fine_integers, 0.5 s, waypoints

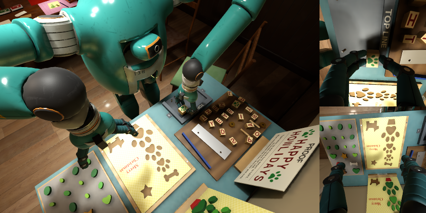R 371 -289 265, 0 0 -100, 0 100 0, 126, tips 0 -75 146, 12 74 147, -12 74 147. L 335 56 63, -1 0 -100, 100 0 -1, 26, tips 0 22 145, 12 -21 146, -12 -21 146. Base. Camera 561 -256 664, -43 32 -85, 63 78 -3
37147,-28917,26495,31,31410,15,12610,0,-7490,14558,1151,7365,14673,-1152,7364,14673,33547,5554,6332,-22223,-22159,106,2627,0,2201,14517,1152,-2132,14619,-1151,-2140,14621,0,0,0

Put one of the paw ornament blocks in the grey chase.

37177,-28836,26457,30,31416,17,12610,0,-7487,14559,1151,7361,14675,-1152,7361,14675,33703,5428,4132,-22318,-22070,229,1197,0,1654,14347,1152,-1742,14502,-1152,-1748,14503,-34,4,-1
